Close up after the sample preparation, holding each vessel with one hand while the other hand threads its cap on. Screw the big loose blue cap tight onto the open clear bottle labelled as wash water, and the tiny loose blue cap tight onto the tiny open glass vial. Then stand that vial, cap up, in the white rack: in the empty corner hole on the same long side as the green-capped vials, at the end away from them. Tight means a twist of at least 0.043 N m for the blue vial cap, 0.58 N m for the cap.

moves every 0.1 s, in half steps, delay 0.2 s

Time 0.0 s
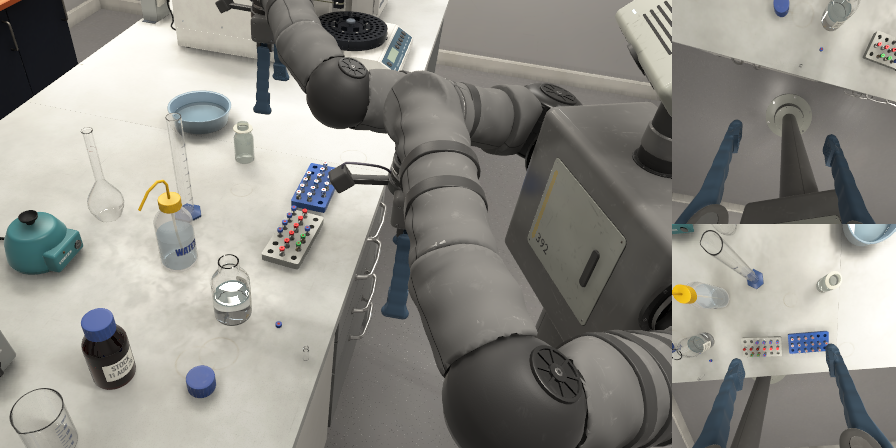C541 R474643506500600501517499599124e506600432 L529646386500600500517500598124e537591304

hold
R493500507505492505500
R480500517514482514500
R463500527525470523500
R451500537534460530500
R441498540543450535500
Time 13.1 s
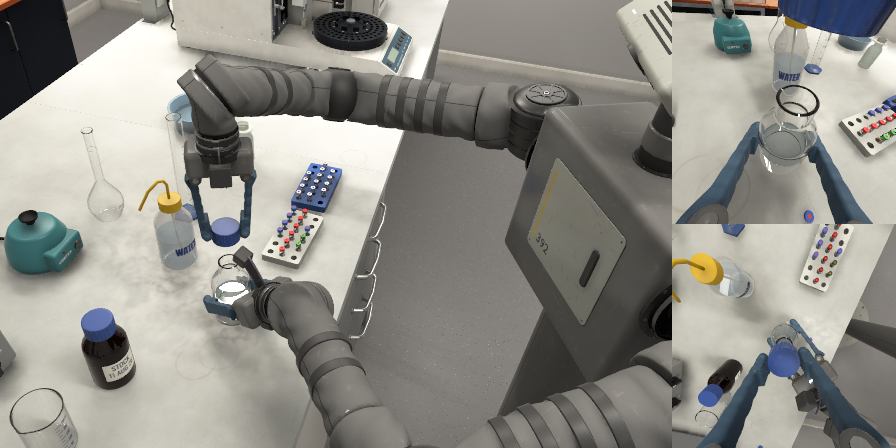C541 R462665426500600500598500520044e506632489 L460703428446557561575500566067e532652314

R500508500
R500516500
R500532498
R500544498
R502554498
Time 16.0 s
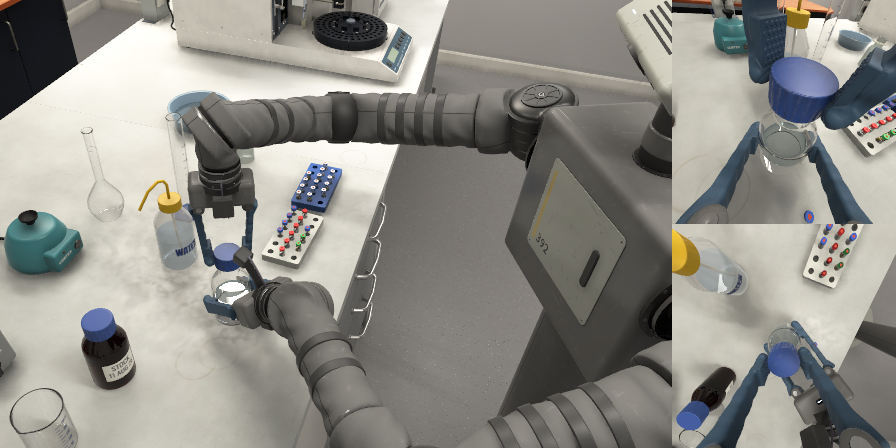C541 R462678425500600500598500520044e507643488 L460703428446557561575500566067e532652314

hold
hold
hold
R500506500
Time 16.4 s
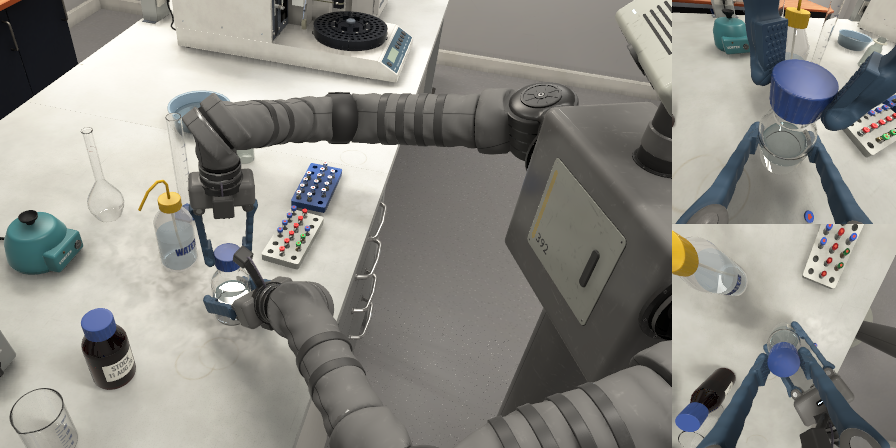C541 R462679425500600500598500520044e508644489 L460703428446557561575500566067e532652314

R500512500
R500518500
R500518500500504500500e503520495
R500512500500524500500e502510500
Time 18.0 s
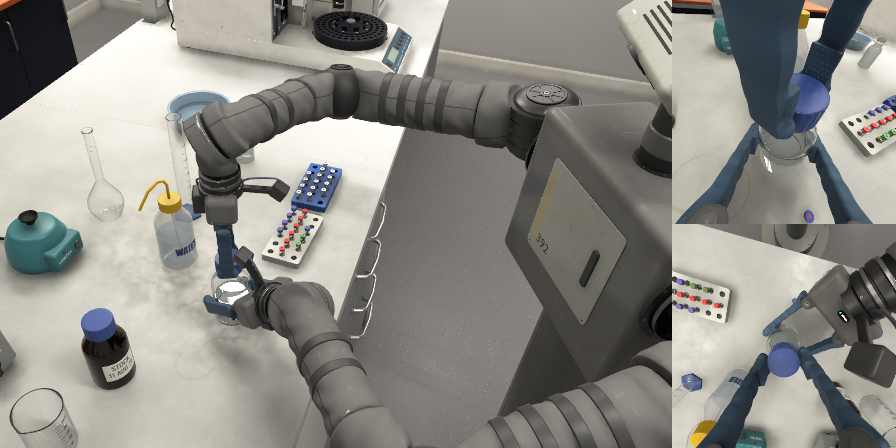C541 R462682426500600501505501400044e507632493 L460703428446557561575500566067e532652314

R502504498498636500500
R502504498498636500500
R502504498496634501500
R502504498496634501500
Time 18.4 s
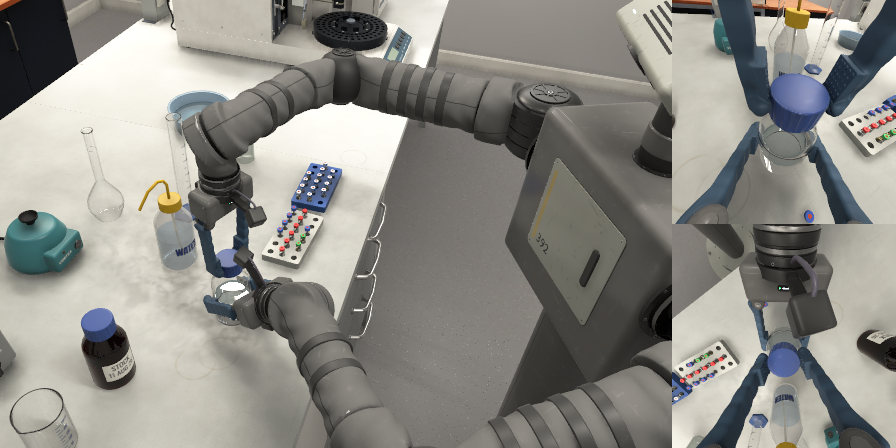C541 R462682426500600501431501427044e507625494 L460703428446557561575500566067e532652314

R501504496498634500500
R501504496498634502500
R501504496500634502500
R502504498498634500500
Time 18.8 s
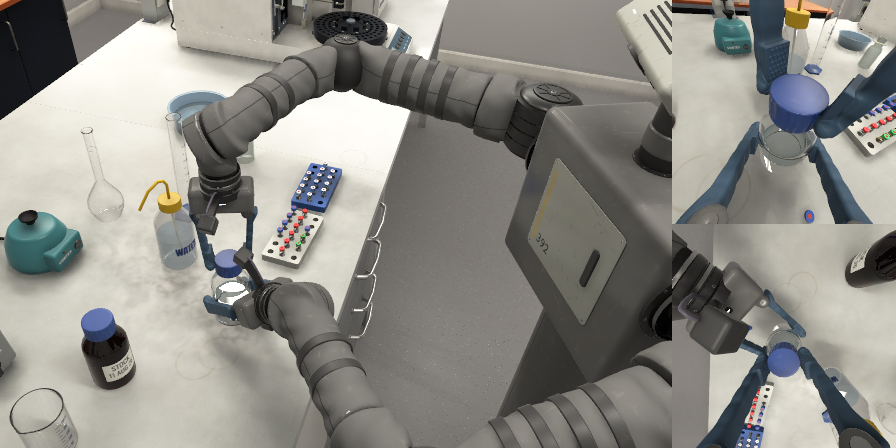C541 R462682426501600500400501499044e508619495 L460703428446557561575500566067e532652314

R500504498498634500500
R500504498498636500500
R499504496500636500500
R499504496500634500500
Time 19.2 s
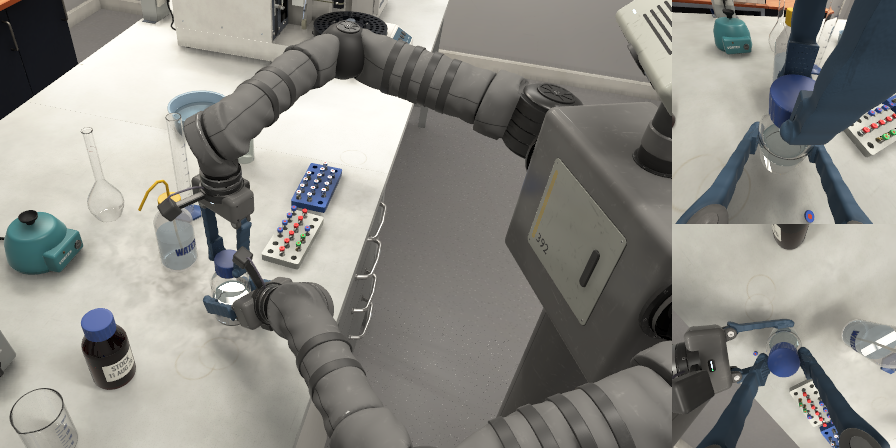C541 R462682426500600500429500571044e508613495 L460703428446557561575500566067e532652314

R499504496500634500500
R500506498498634500500
R500506498498630500500
R500504498498610500500
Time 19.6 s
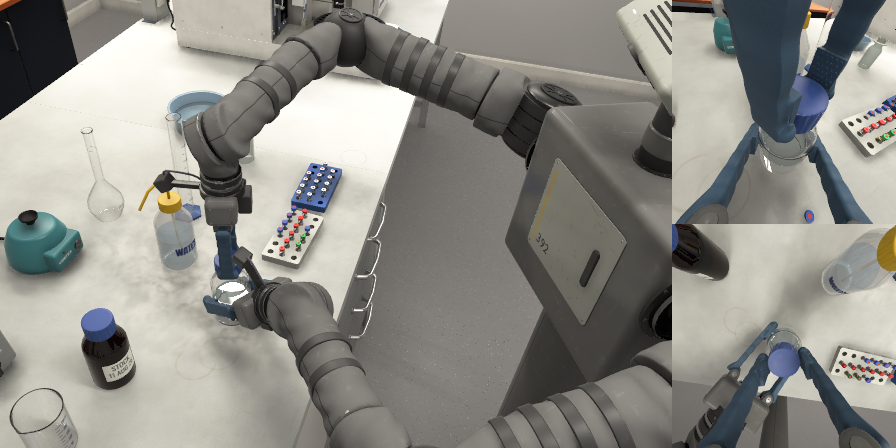C541 R462683426500600501492499600044e509606494 L460703428446557561575500566067e532652314

R500504498498584500500
R500504498498550500500
hold
hold
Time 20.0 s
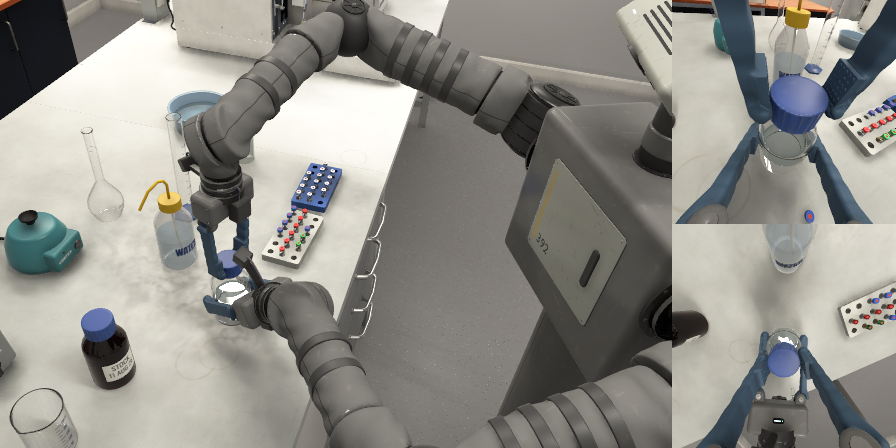C541 R462683425500600501560499580044e509600492 L460703428446558561575500566067e532651314

hold
hold
R500504498498500500516
hold
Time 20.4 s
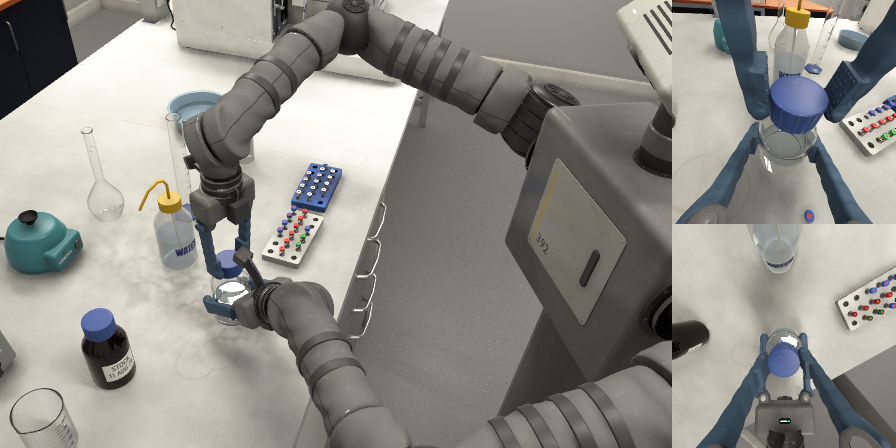C541 R462683425500600501564500576044e509600492 L460703428446557561575500566067e532652314

hold
hold
hold
R500500500500498500500
R500498500500486500500
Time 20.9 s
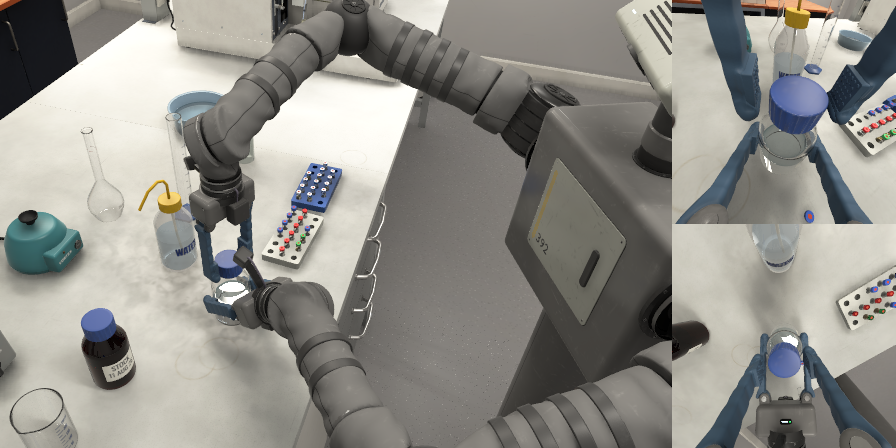C541 R462683425500600500565500576060e509600492 L460703428446557561575500566067e532652314

R498498502500468500500
R498498502500440500500
R498498502500414500500
R500500500500396500500
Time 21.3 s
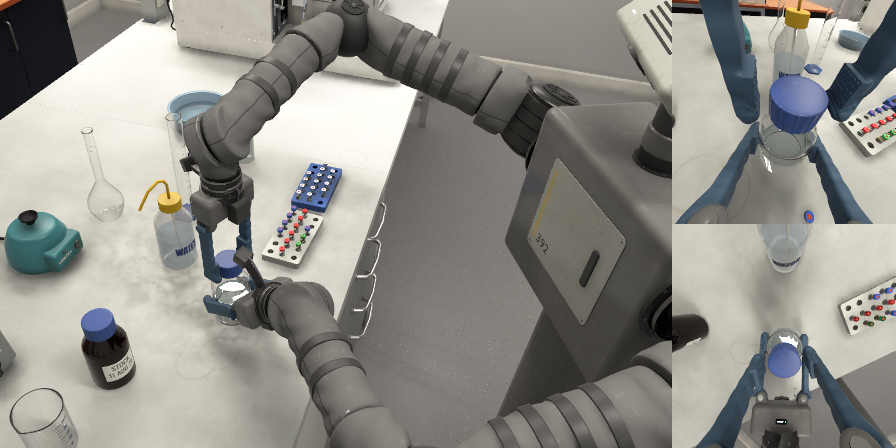C541 R462683425500600500556500583060e509601492 L460703428446557561575500566067e532652314

R500500500500388500500
R500500500500384502500
R500500500500384502500
R500500500500384502500
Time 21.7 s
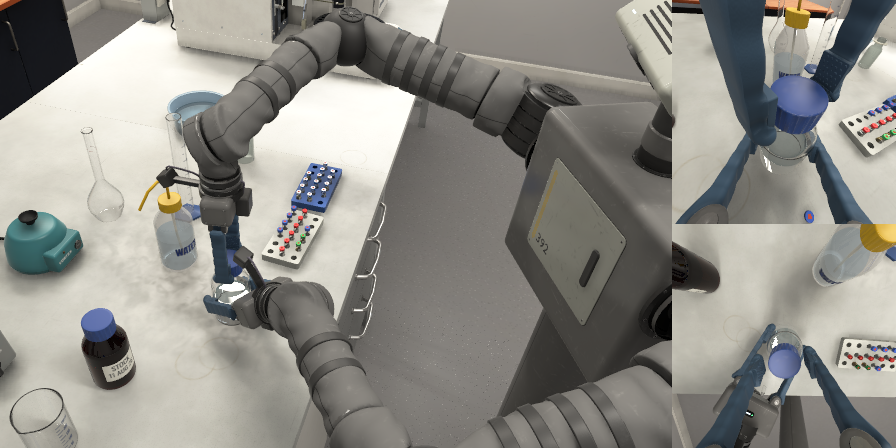C541 R462683425500600500508500600060e509606494 L460703428446557561575500566067e532652314

R500500500502384500500
R500500500502396500500
R500500500500416500500
R500502500500444500460
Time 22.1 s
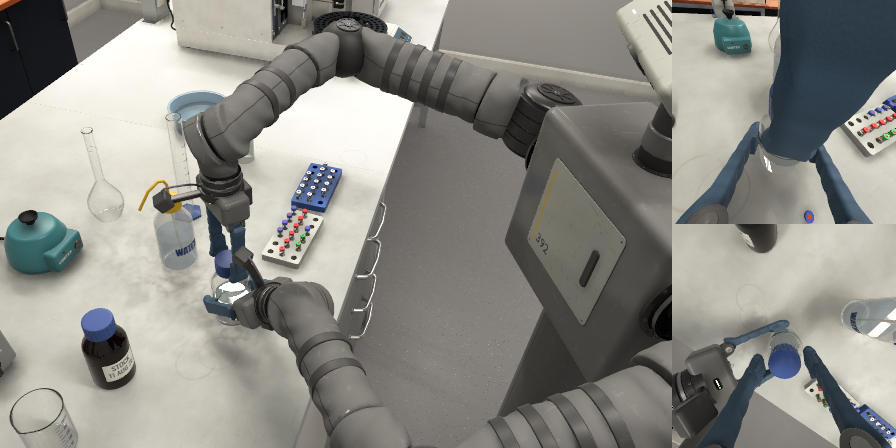C541 R462683425500600500435500576060e508612495 L460703428446557561575500566067e532652314

R500500502500470500460
R500500500500488500460
hold
hold
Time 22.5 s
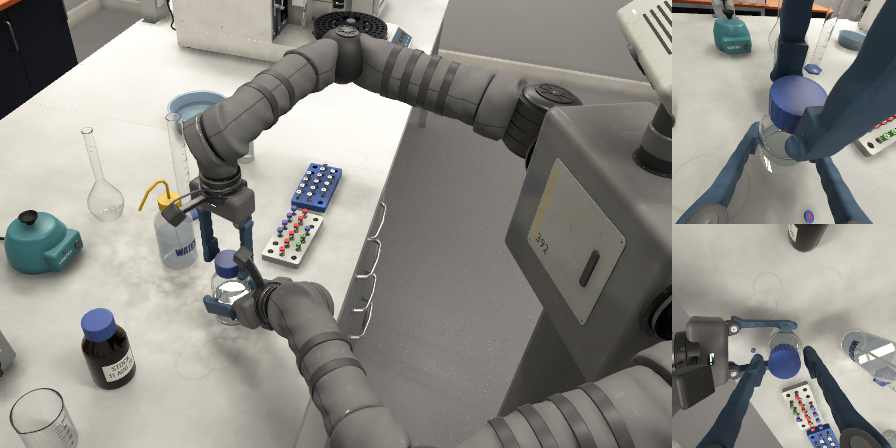C541 R462683425500600500415500552060e508615495 L460703428446557561575500566067e532652314

R500500500500500500460
R500500500500500500490
R500500500500500500490
R500500500500512500490
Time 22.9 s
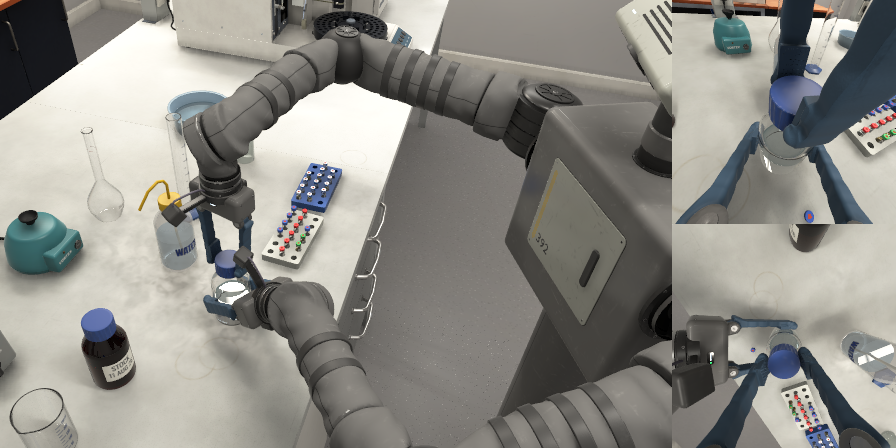C541 R462683425500600500414500551045e508615495 L460703428446557561575500566067e532652314

R500500500500534500500
R500500500500566500500
R500500500500594500500
R500500500500612500500
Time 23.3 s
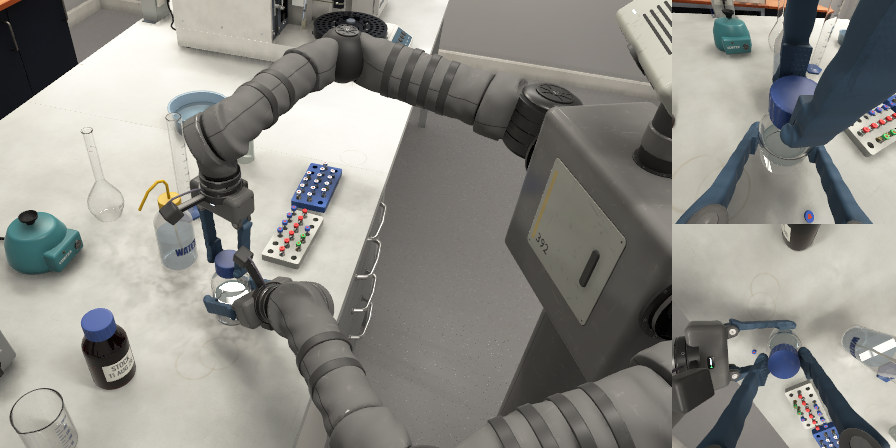C541 R462683426500600500420500560045e508614495 L460703428446557561575500566067e532652314

R500500498500622500500
R502500498500624500500
R502500498500626500500
R502502498498626500500
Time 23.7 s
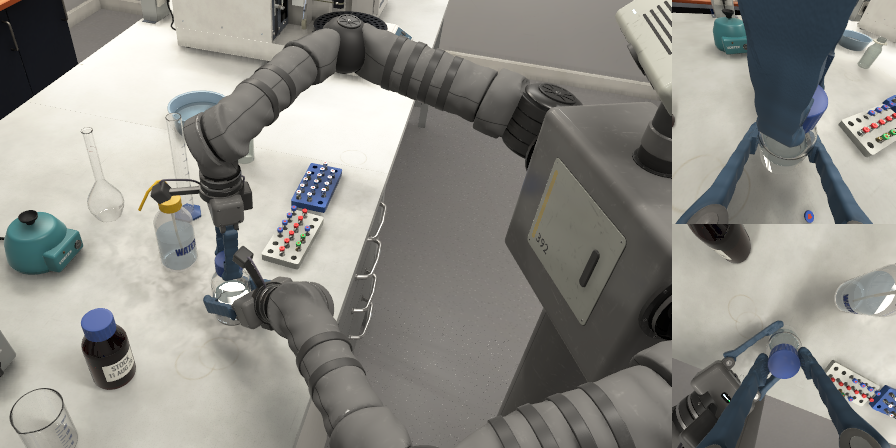C541 R462683426500600500465500594045e509610495 L460703428446557561575500566067e532652314

R502502498498626498500
R500502498498612498500
R500500498498590498500
R500500498498562500500
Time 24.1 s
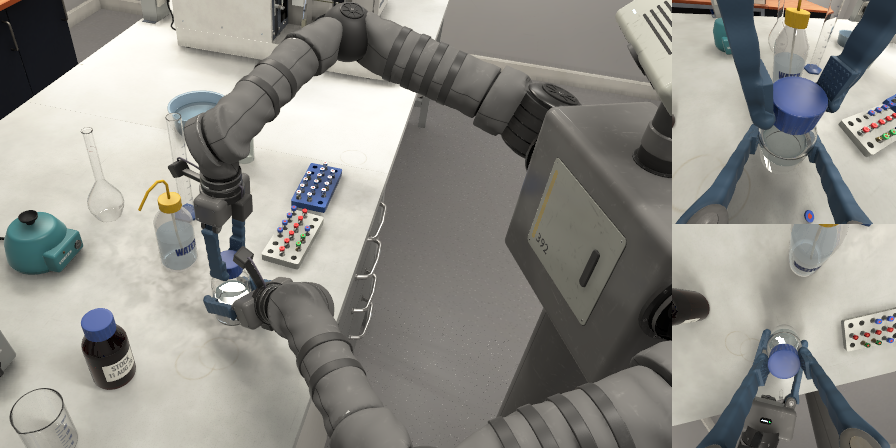C541 R462683426500600501546500589045e509603493 L460703428446557561575500566067e532652314

R500500498498536500500
hold
R500500498500508500500
hold
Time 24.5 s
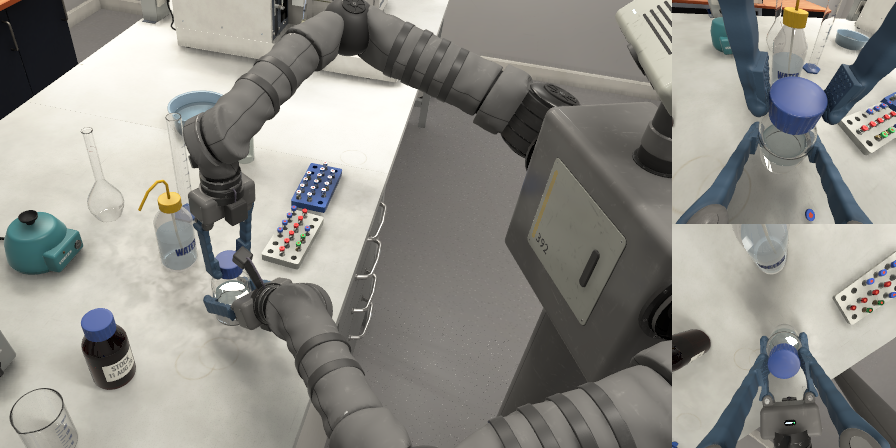C541 R462683426500600500572500570044e509600492 L460703428447557562576500565067e532651313

hold
R500500500
R500500500500512500500
R500500500500524500500
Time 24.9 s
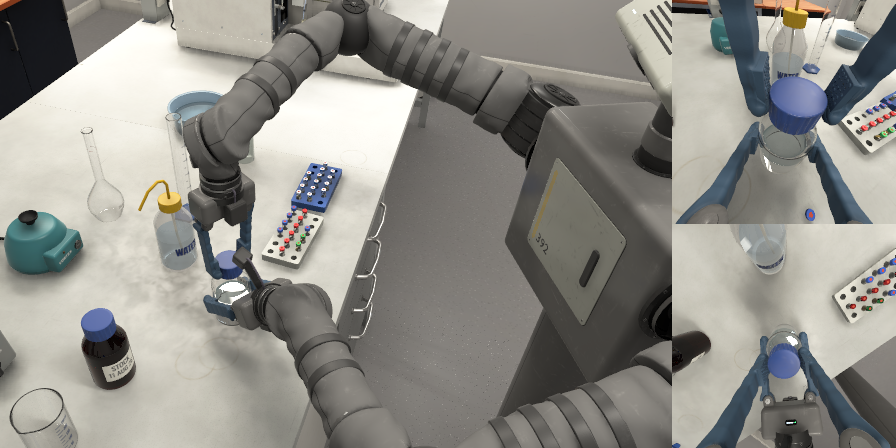C541 R462683425500600500573500569044e509600492 L460703428447557563576500565067e532651313

R500500500500530500500
hold
hold
hold
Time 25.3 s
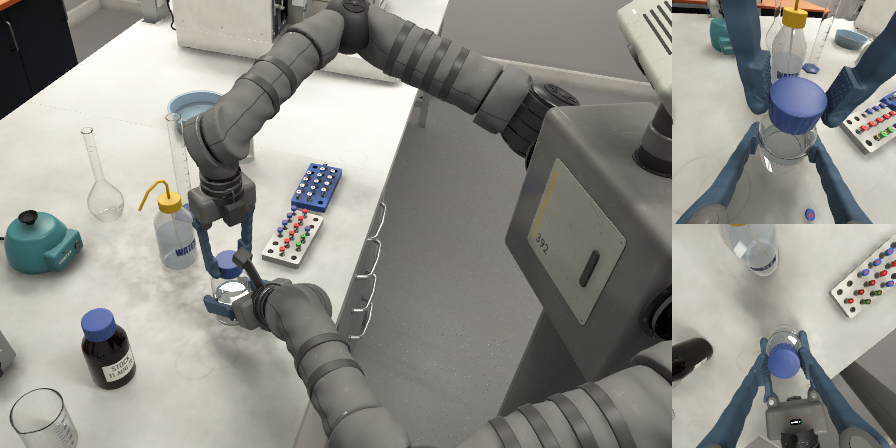C541 R462683426500600500579500561044e510599492 L460703428447557563577500564067e532651313

hold
R500500498500506500526 L498500500500494500523
hold
hold
hold
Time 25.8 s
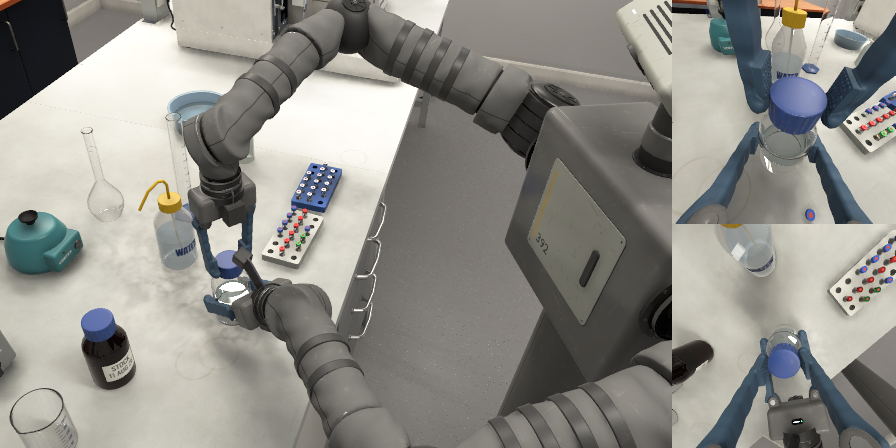C541 R462683426500600500580500560044e510599492 L460703428447557563577500564067e532651313

hold
hold
hold
hold
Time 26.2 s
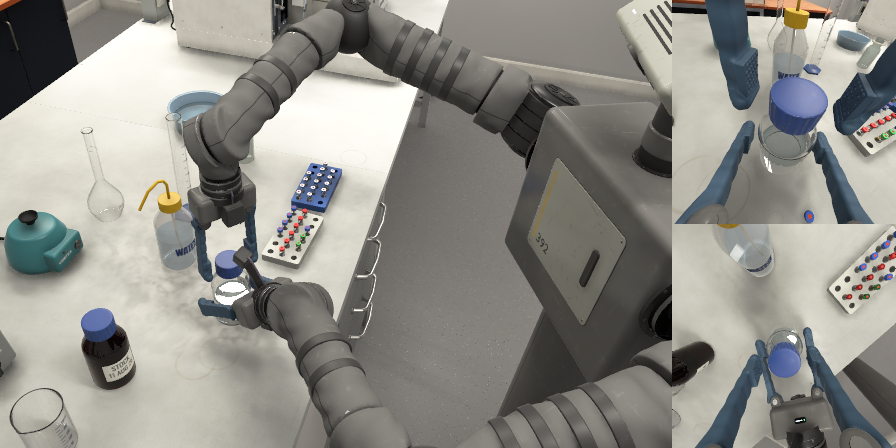C541 R462683425500600500581500558070e510599491 L460703428446557562575500566090e532652314

L505494493
L514486484
R500490500 L526472470
R504480499500498500500 L537462459504498497500
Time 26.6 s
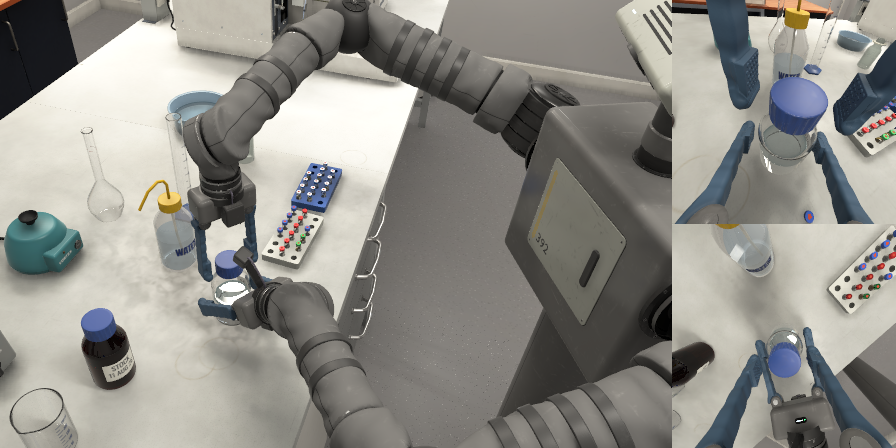C541 R462683425500600500581500558070e510599491 L460703428446557562575500566090e532652314

R514472496500492500500 L545456447513492490500
R529470492500482500460 L550458441526486480460
R553480487500468500500 L550466439544476464460
R574494480500456500500 L546476439560470451460
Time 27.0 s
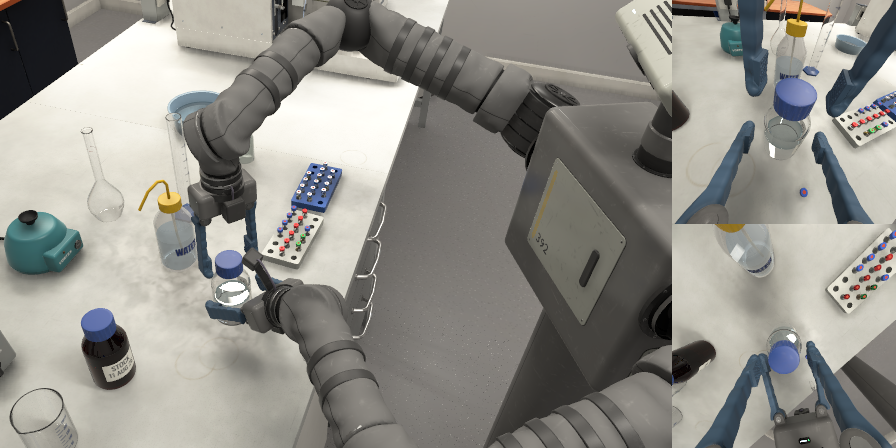C541 R462681425500600500581500558070e510597492 L464698422446557562574499567090e535650305

R593512473500444500500 L543484442572464438500
R605526468500436500500 L541490442579462429460
R608538463500432500500 L541492442582464422477
R601544456500430498500 L541492442584468418500
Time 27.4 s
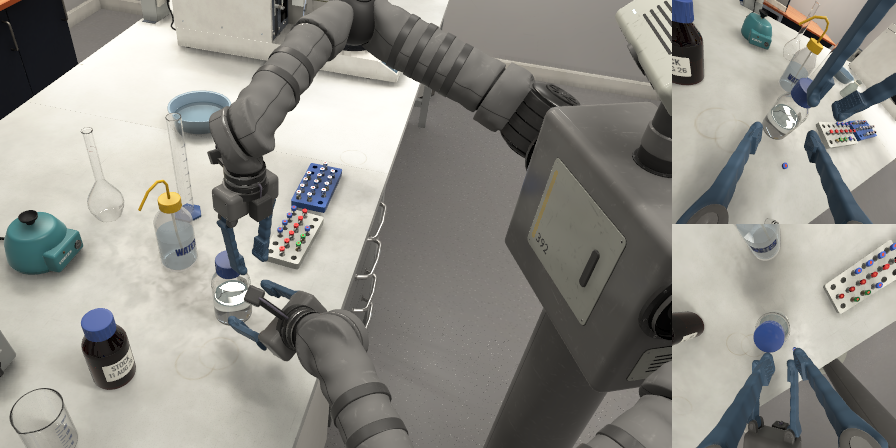C541 R474679422500600500565500576030e512596495 L474692411448550570556458572053e546658291

R583552444502430498500 L539492442581472412500
R564556433502432498500 L539490442580476408500
R543564428500438500500 L539490442576480405500e576538467
R527566432500448500500 L539492442575484401500
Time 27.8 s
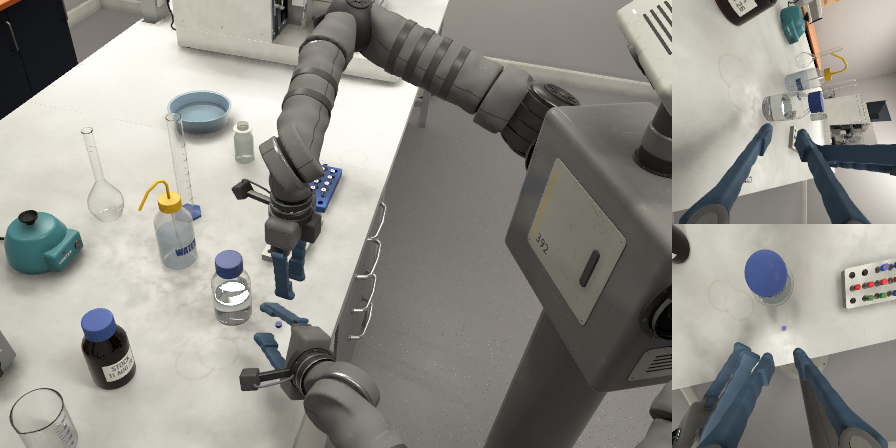C541 R491686415500600500529500596030e510600494 L481691401454537581510412546030e561668281

R515564447498462500500 L541490444573490397500
R507558465500476498500 L541490444570496394500
R504544483 L543488444566500392500
R501532494500496500500 L541488446562504391500
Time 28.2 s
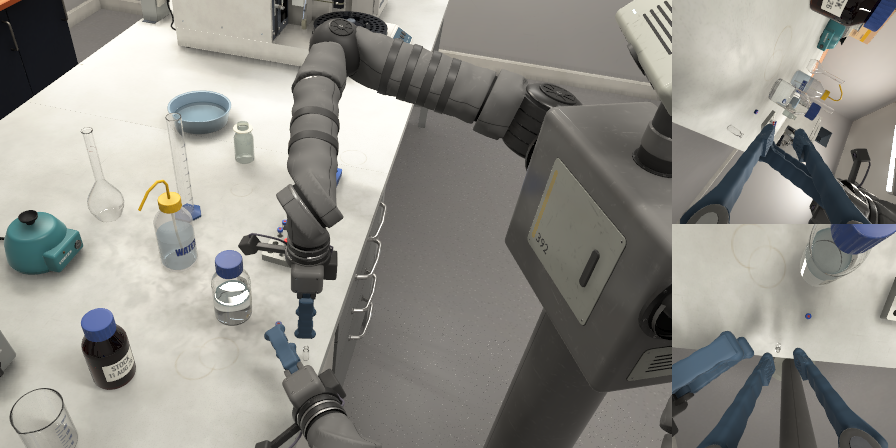C541 R497697403500600501496499600030e504608483 L487690391463523590453412503030e574675276

L537490449555506398500
L532490455546510409500
R500502500 L525494464535510431500
L519496475524508450500
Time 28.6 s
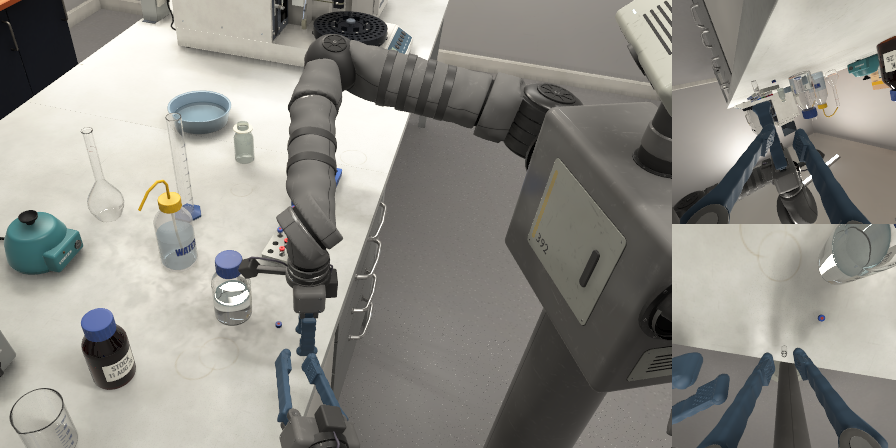C541 R498703401500600501491499600030e503613480 L494688381474509596410462479030e582679274

L510498486512504472500
hold
hold
hold
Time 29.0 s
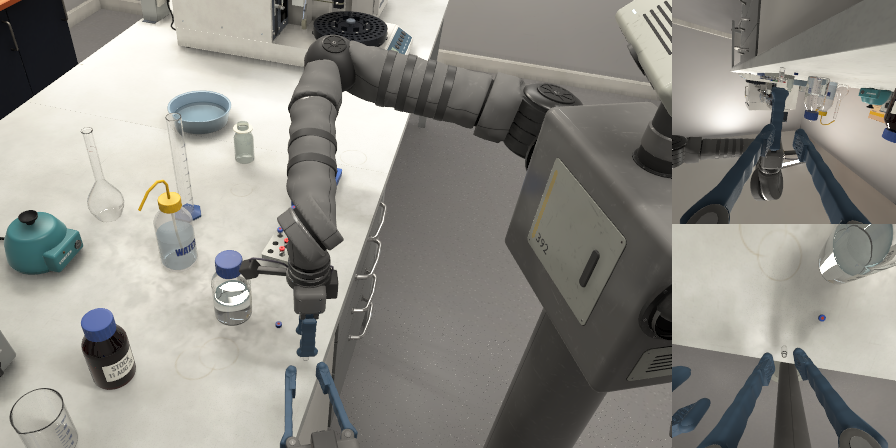C541 R498703401500600500491500600030e503613480 L498687376480500598402499480030e585679273

R500502500
R500506500
R500514500
R500520500
R500522500
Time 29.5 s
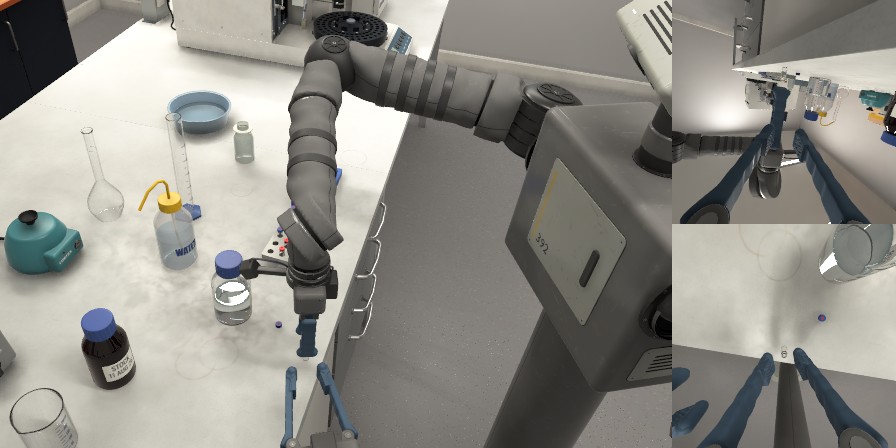C541 R498703401500600500491500600030e503613480 L498687376480500598402500480030e585679273

R500522500
R500518500
R500514500
R500508500
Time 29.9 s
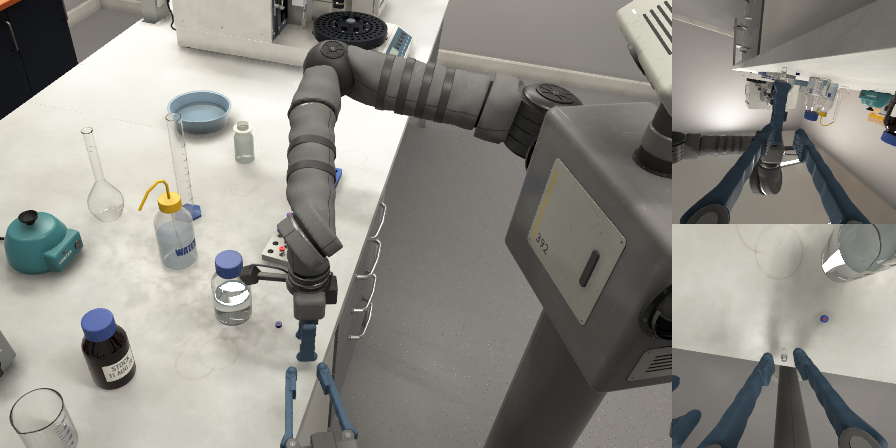C541 R498707401500600500491500600030e503615480 L498687376480500598402500480030e585679273

hold
hold
R500500500498500500470
hold
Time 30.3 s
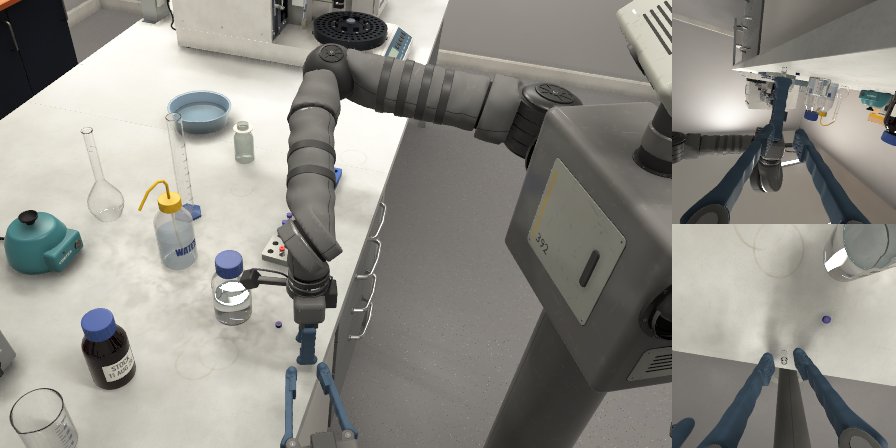C541 R498709401500600501491499600030e503616480 L498687376480500598402500480030e585679273

hold
hold
hold
hold
